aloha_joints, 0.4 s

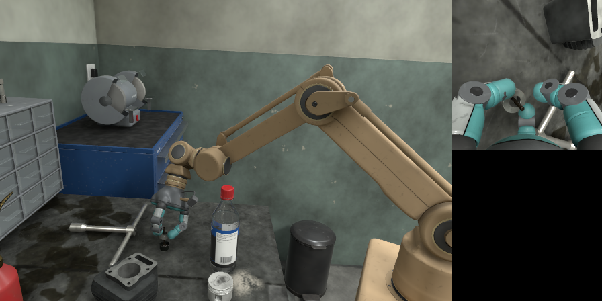R joints -2 54 128 35 94 -36, 668 144 64, -9 56 -82, 79 54 28, 28, tips 0 -26 119, 18 10 116, -23 13 120. Torso joints 88. Camera 179 714 550, 45 -84 -32, -87 -49 5
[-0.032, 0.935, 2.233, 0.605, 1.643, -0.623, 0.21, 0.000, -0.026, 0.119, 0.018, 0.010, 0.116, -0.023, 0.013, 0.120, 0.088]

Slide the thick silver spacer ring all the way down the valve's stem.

[-0.032, 0.975, 2.274, 0.603, 1.643, -0.623, 0.09, 0.000, -0.022, 0.117, 0.018, 0.010, 0.116, -0.018, 0.009, 0.116, 0.088]
